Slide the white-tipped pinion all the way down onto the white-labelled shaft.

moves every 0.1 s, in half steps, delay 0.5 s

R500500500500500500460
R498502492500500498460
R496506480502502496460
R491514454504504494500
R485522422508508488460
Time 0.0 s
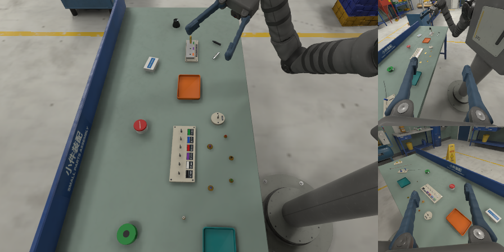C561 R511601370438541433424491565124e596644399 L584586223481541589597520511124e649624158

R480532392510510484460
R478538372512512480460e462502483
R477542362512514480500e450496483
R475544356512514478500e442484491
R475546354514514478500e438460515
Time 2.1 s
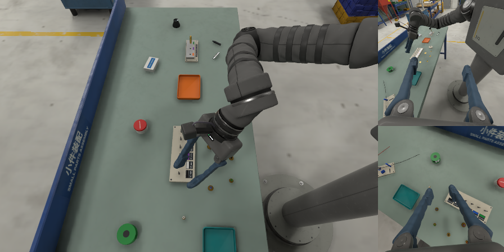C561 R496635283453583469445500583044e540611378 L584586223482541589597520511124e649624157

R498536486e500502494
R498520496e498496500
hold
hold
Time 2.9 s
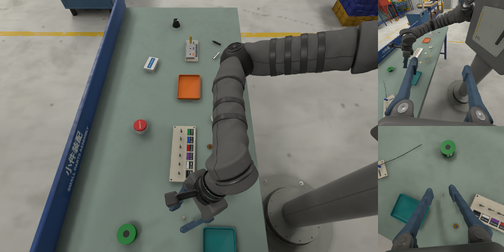C561 R492655265458587475449500586044e533609363 L584586223481541589597520511124e649624157

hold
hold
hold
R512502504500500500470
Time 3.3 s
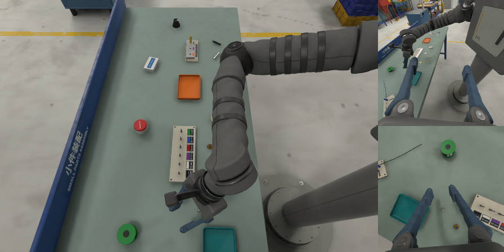C561 R492656265458587475449500586044e533609363 L584586223481541589597520511124e649624158

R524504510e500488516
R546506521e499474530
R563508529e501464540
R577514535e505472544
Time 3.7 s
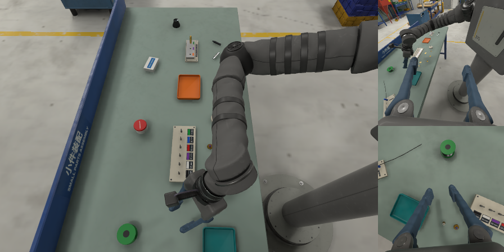C561 R492656265458587475449500586044e533609364 L584586223481541589597520511124e649624158

R581518537500500498500e509480542
R579526537e507478538
R573532535e503466532
R556536525e498462520
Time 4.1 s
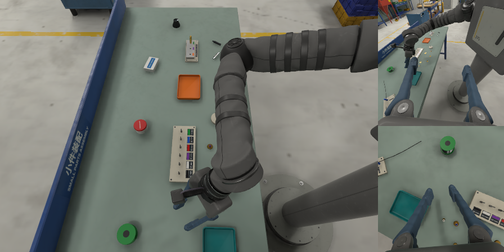C561 R499656268457587475449500586016e533606367 L584586223481541589597520511124e649624158

R536536517e494466510
R518530508e494476502
R508524504e496484500
R502516502e496490498
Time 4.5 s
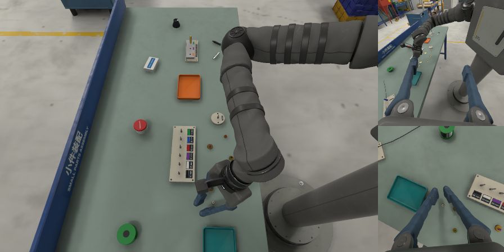C561 R510660274458587475449500586014e535603373 L584586223481541589597520511124e649624158

R500512502e498494498
R500510500e498496498
hold
hold
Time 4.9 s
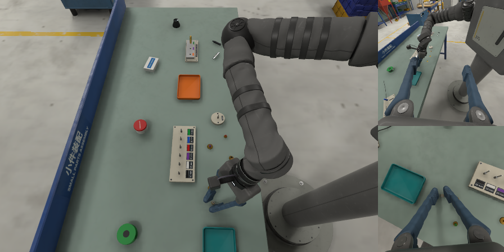C561 R514665276458587475449500586014e534598375 L584586223481541589597520511124e649624158

hold
hold
R500500500500500500486
hold
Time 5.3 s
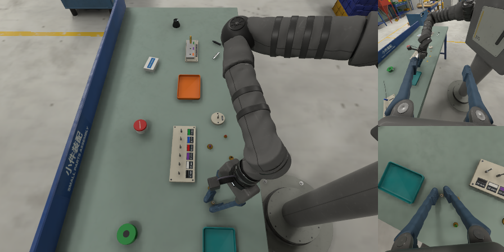C561 R514666276458587475449500586014e533598374 L584586223481541589597520511124e649624158

hold
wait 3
R500496502
R498488502
R494472508500502500500
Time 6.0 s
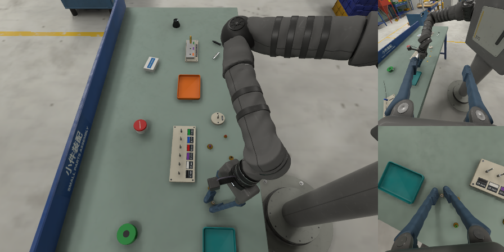C561 R514666276458587475449500586006e533597374 L584586223481541589597520511124e649624158

R486454516500506500500
R475442528500510500500
R461438543500516500500
R449444557500520500500
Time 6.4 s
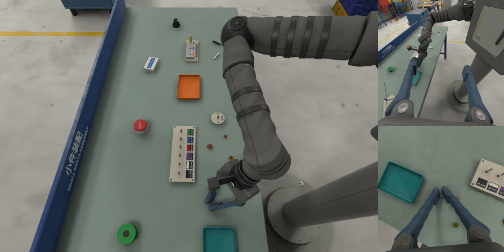C561 R514666276458587475449500586005e533597374 L584586223481541589597520511124e649624158

R443454567500522500500
R437464573500524500500
R435474577500524500500
R433482577502524500500
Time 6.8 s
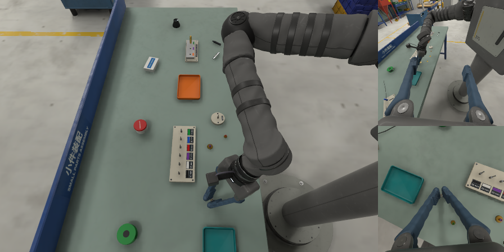C561 R512659278457587476451500587005e534593377 L584586223481541589597520511124e649624158

R431492579502522500500
R435502575502520502500
R443512565
R457520549
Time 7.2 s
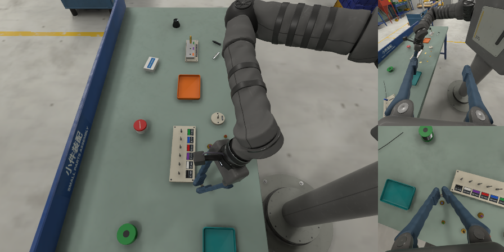C561 R503652288455587481462500592005e537589385 L584586223481541589597520511124e649624158

R471524533
R486522518
R494520508
R498516504
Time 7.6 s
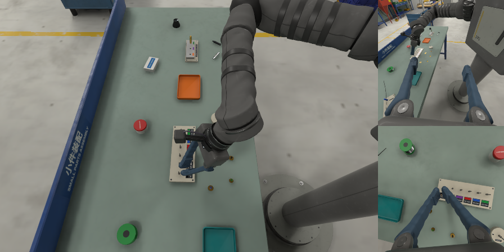C561 R492651301453587487474500596005e541588391 L584586223481541589597520511124e649624158

R500514500
R500510500
R500508500
hold
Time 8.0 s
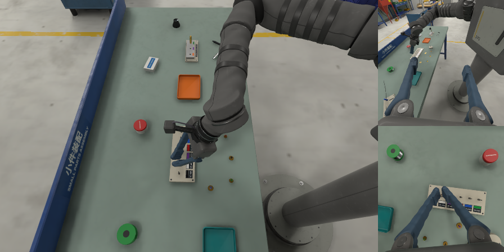C561 R488654305453587488475499597005e542589393 L584586223481541589597520511124e649624158

hold
hold
hold
R500504498e498494500
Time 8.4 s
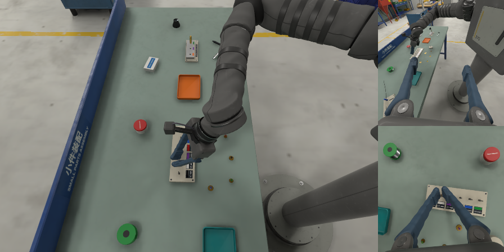C561 R488657306452587488475499597005e542589393 L584586223481541589597520511124e649624158

R500506498
R500508498
R500508500
R502510500498500498500
R500510500
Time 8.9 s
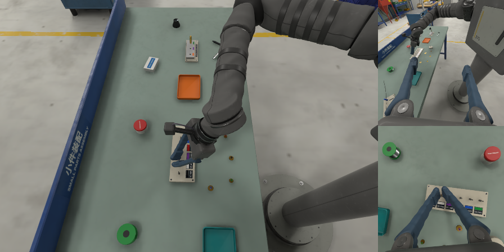C561 R488657306453587488475499597005e542589393 L584586223481541589597520511124e649624158

hold
R500504500500500500500
hold
hold
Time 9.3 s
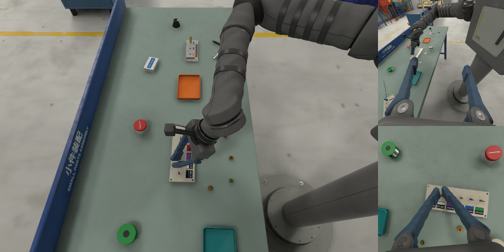C561 R488658305453587488475500597005e542589393 L584586223481541589597520511124e649624158

hold
R500504500
R500510500
R500514500
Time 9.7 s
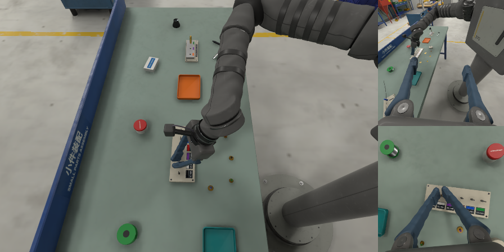C561 R488659305453587488475500597005e542589393 L584586223481541589597520511124e649624158

R500516500
R500516500
R500514500
R500510500
hold
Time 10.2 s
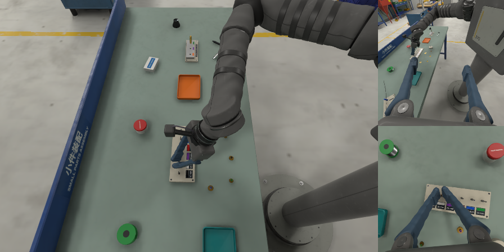C561 R488660305453587488475500597005e542590392 L584586223481541589597520511124e649624158

hold
R500504500
R500502500500500500510
R500502500500500500506
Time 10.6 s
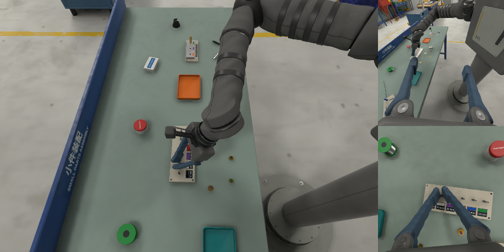C561 R488662305453587488475500597005e542590392 L584586223481541589597520511124e649624158

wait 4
R500498500
R500488500
R502472500
R510446506
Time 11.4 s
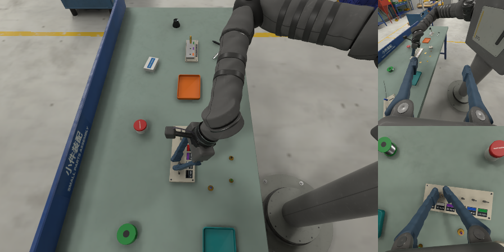C561 R488662305453587488475500597012e542590392 L584586223481541589597520511124e649624158

R520424514500500500540
R539410531500500500540
R555406545500500500540
R571414555500500500540
R575426557502500498523
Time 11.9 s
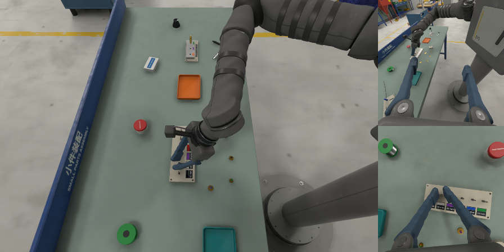C561 R489659305453587487475500597012e543589393 L584586223481541589597520511124e649624158

R565444549
R549464537
R530480523
R514490512500500500500
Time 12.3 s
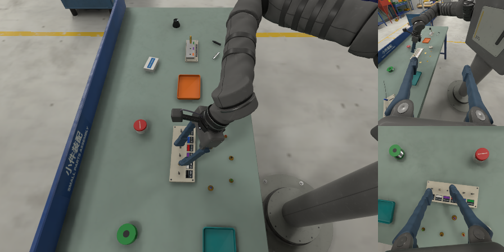C561 R496645311452587487475500597052e548584400 L584586223481541589597520511124e649624158

hold
R502500502
hold
hold
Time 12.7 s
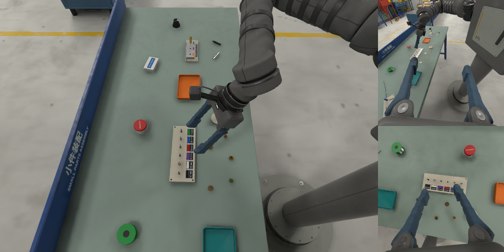C561 R505637318453587488475500597070e554580407 L584586223481541589597520511124e649624158

hold
hold
hold
hold
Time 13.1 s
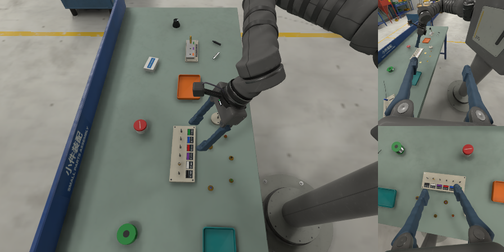C561 R505637318453587488475500597070e555580408 L584586223481541589597520511124e649624158

hold
hold
hold
hold
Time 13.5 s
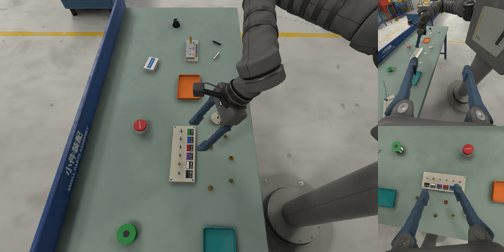C561 R505637318453587488475500597070e555580408 L584586223481541589597520511124e649624158

hold
hold
hold
hold
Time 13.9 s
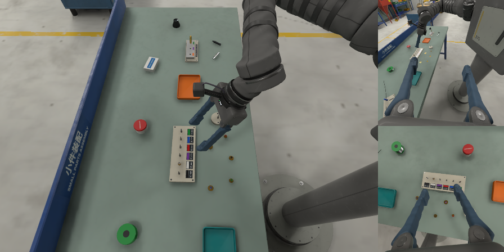C561 R505637318453587488475500597070e555580408 L584586223481541589597520511124e649624158

done
